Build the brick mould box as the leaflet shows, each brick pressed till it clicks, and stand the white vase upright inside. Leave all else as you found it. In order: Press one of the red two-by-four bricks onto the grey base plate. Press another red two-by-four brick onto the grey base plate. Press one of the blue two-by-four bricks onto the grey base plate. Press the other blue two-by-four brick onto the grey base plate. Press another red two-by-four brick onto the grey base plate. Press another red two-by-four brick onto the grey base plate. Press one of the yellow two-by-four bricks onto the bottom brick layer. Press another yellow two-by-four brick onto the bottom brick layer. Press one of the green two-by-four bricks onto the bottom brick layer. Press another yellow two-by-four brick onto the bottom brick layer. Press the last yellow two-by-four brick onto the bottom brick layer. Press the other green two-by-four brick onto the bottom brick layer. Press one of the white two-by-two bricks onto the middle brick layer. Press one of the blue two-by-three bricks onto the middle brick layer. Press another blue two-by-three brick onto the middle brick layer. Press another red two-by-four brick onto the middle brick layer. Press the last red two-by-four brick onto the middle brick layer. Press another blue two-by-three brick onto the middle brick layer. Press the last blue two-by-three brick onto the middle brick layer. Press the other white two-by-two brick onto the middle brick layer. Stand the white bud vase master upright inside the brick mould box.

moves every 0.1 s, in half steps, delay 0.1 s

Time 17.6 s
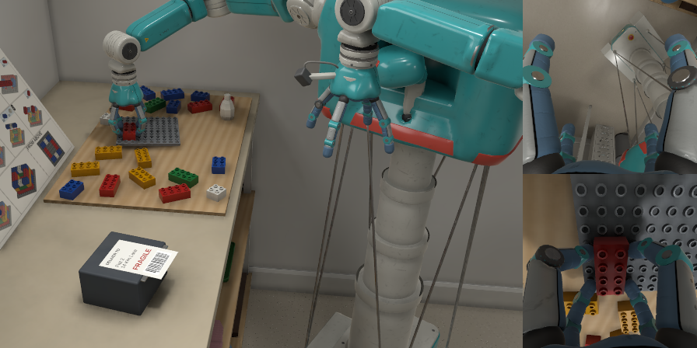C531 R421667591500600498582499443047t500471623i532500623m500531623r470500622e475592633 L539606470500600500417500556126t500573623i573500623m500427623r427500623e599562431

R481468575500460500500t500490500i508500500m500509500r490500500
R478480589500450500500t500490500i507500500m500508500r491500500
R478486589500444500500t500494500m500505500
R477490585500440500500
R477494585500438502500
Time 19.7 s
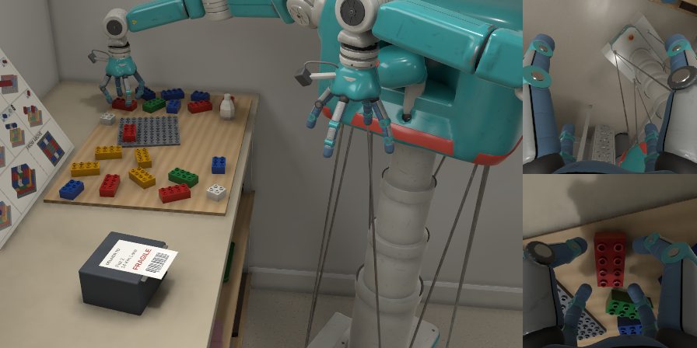C531 R407670640500600500589500546063t500462623i538500623m500538623r461500622e476596634 L539606470500600500417500556126t500573623i573500623m500427623r427500623e599562431

Rt500504500i495500500m500495500r504500500
R502500502t500504500i495500500m500496500r504500500
Rt500504500m500496500
Rt500504500i496500500m500496500r504500500
Rt500504500i496500500m500496500
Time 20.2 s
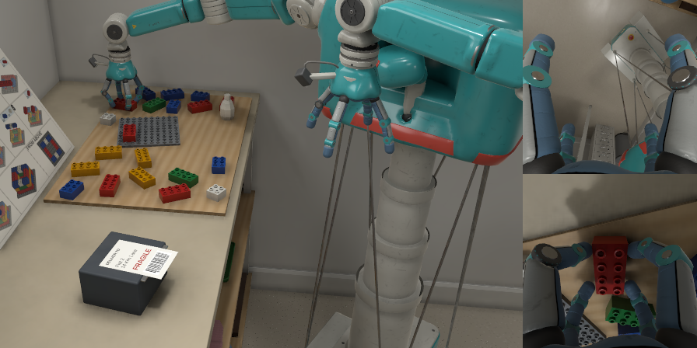C531 R407673640500600500589500546049t500468623i531500623m500531623r467500623e476597633 L539606470500600500417500556126t500573623i573500623m500427623r427500623e599562431

R500494500t500499500i501500500m500496500r504500500
R503478495500502500500i501500500m500501500
R506462487500510500500t500512496i483500494m500485494r515500495e513480518
R510458468500530500500t500524490i467500484m500469484r530500486
R517464450500552500500t500531483i458500473m500459473r540500474
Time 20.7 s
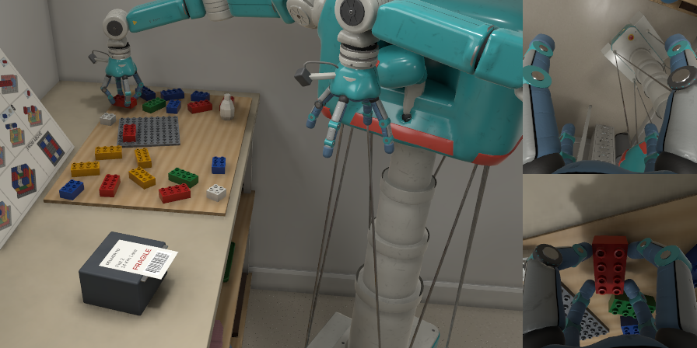C531 R408668638500600500590500543045t500470623i530500623m500529623r470500623e477595635 L539607470500600500417500556126t500573623i573500623m500427623r427500623e599562431

R520474442500566500500t500529484i461500474m500461475r539500475
R520482442500574498500i461500475
R520488442500576498500r538500476
R520492442500576500500e505496505
R522496439500574500500
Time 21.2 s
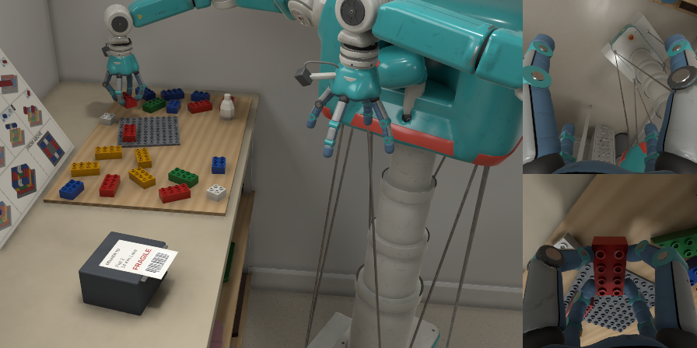C531 R413662623501600500599499484040t500473622i527500622m500527622r472500622e480588639 L539606470500600500417500556126t500573623i573500623m500427623r427500623e599562431

R522504441500568500500
R513520459500542500500
R505532483
R503526495
R502512500
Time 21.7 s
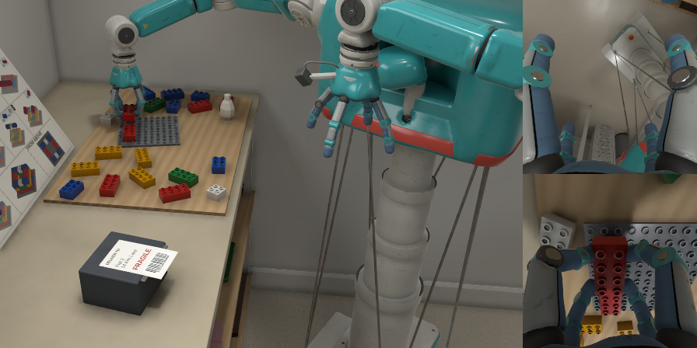C531 R417666611500600500581500441040t500473622i527500622m500527622r472500622e480590638 L539606470500600500417500556126t500573623i573500623m500427623r427500623e599562431

hold
hold
hold
R503502493
R506506487
R504508489
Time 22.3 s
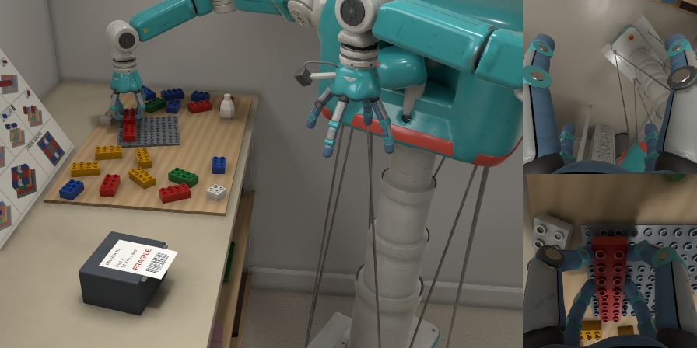C531 R417668610500600500581499441040t500473622i527500622m500527622r472500622e479591638 L539606470500600500417500556126t500573623i573500623m500427623r427500623e599562431

R501512496
R500514500
R500514502
R500522502
R500526502
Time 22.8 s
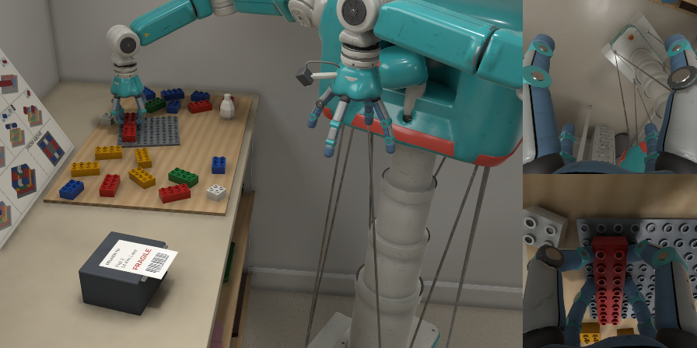C531 R418670608500600500581500442040t500473622i527500622m500527622r472500622e479592637 L540606470500600500417500556126t500573623i573500623m500427623r427500623e599562431

R500524502
hold
hold
R500510502t500522490i468500483m500469484r530500485
R500500502t500508497i488500496m500488496r511500496
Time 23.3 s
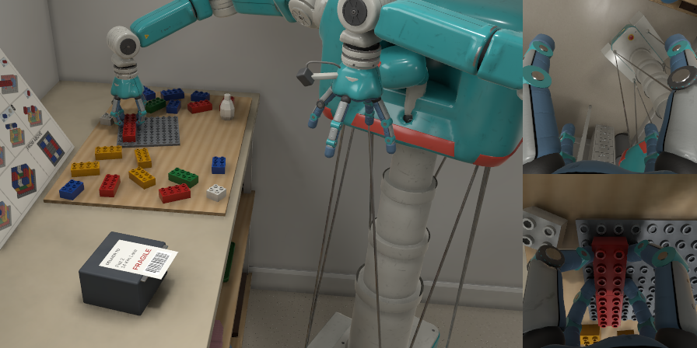C531 R418671608500600499581500442040t500473622i527500622m500527622r472500622e479593637 L540607470500600500417500556126t500573623i573500623m500427623r427500623e599562431

R500496502t500499500i501500500m500501500r499500500
R500490502t500498500i502500500m500502500r498500500
R503470504t500497500i503500500m500503500r497500500
R504450509500496500500t500501500i499500500m500499500r501500500
R515452536500474500500t500495500i505500500m500505500r495500500
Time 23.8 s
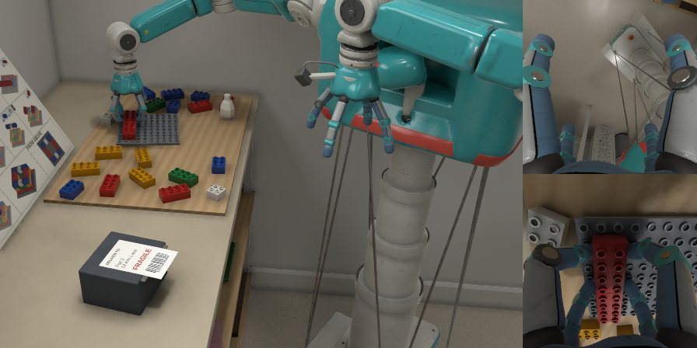C531 R418667609500600500581500442047t500469622i531500623m500530622r469500622e479591638 L539606470500600500417500556126t500573623i573500623m500427623r427500623e599562431

R526466564500448500500t500492500i508500500m500507500r492500500
R530480574500434500500t500489501i510500500m500508501r491500501e547496536
R529488570500430500500t500495501i506500500r495500501e548518532
R528492564500428500500i502500501e550530528
R526494562500428498500e546542520
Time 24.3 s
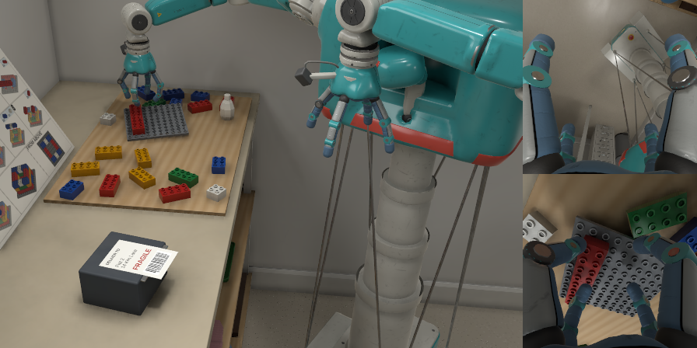C531 R425660626500600500600500491063t500460623i539500623m500537623r461500623e490588646 L539606470500600500417500556126t500573623i573500623m500427623r427500623e599562431

R526496562500426498500i499500500m500501500e544534516
R526498562500426500500e543530515
R526496562500426500500e539518513
R526498562500426500500e534520510
R526500564500426500500e532526506
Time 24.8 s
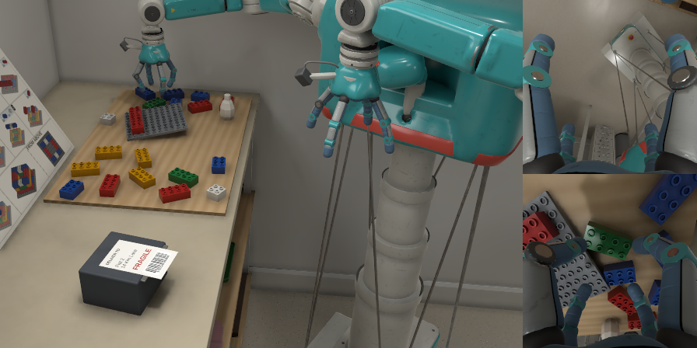C531 R431659643500600500582500557064t500461623i538500623m500538623r461500623e501596651 L539606470500600500417500556126t500573623i573500623m500427623r427500623e599562431

R528502566498428500500e532520506
R526504564498436500500e526504508
R525506559500446500500e519506505
R518510545500462500500e514518499
R512512532500480500500e509520496
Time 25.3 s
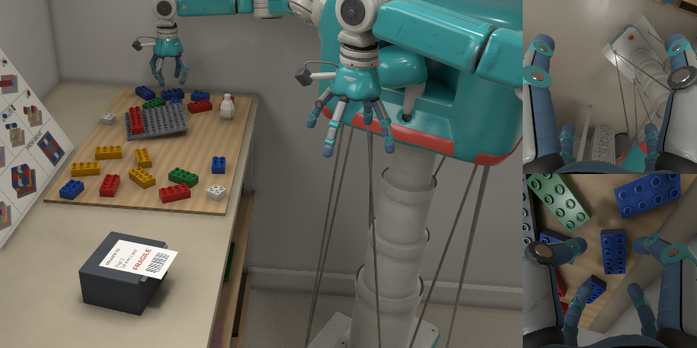C531 R438661660500600499538501593064t500461623i538500623m500538623r461500623e509600653 L539606470500600500417500556126t500573623i573500623m500427623r427500623e599562431

R507508517e504508499
hold
hold
R500496500
R500500500
R501512492502502500500
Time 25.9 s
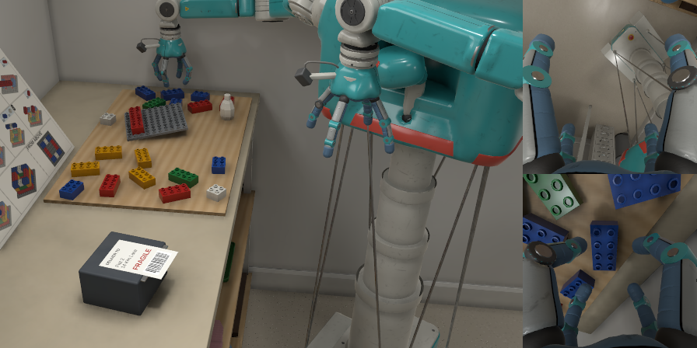C531 R440662663500600500533500595064t500461623i538500623m500538623r461500623e510602653 L539606470500600500417500556126t500573623i573500623m500427623r427500623e599562431

R499526484502504500500
R500534488
R501536496500502502500t500504500i496500500m500496500r504500500
R502526500t500505500i495500500m500495500r505500500
R500512502t500505500m500495500r505500500
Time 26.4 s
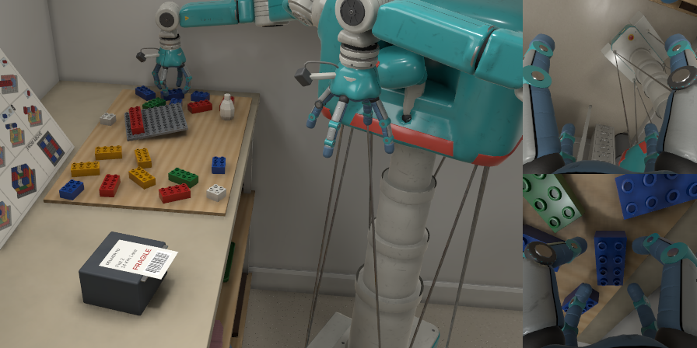C531 R440671661500600501535500594061t500463623i537500623m500537623r462500623e510606651 L539606470500600500417500556126t500573623i573500623m500427623r427500623e599562431

Rt500505500i495500500m500495500r505500500
R500500500t500505500i495500500m500495500r505500500
Rt500505500i495500500m500495500r505500500
Rt500505500i495500500m500495500r505500500
Rt500501500i499500500m500494500r505500500
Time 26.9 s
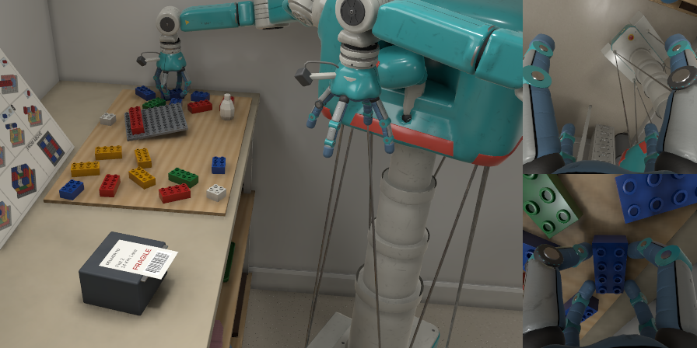C531 R439672661499600501535500594047t500470623i531500623m500530624r469500623e510607651 L539606470500600500417500556126t500573623i573500623m500427623r427500623e599562431

R500494500t500506498i491500497m500491497r508500497
R499478496t500518492i474500489m500474488r525500489
R500458488t500529485i461500477m500462476r538500477
R495448460500506500500t500530483i460500474m500460473r540500474e501488504
R490448433498512498500m500461474r539500475
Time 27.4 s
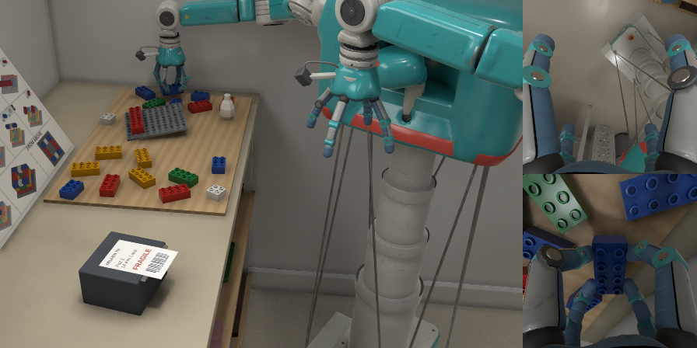C531 R439666658499600501535499594041t500473622i527500622m500527622r472500622e511604652 L539606470500600500417500556126t500573623i573500623m500427623r427500623e599562431

R484466411498516498500
R481484398500520500500t500528484
R480494392500522500500
R482500391498522500500e465528476
R483506393498520500500
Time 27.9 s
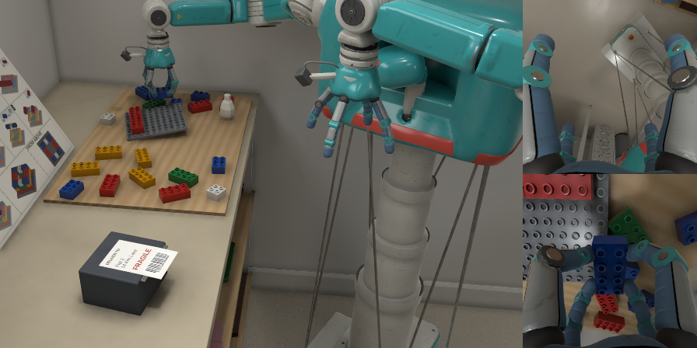C531 R434660632500600500551500586040t500473622i527500622m500527622r472500622e505605650 L539607470500600500417500556126t500573623i573500623m500427623r427500623e599562431

R485514403498516500500
R489528439
R496536478500504500500
R502526498
R502516502
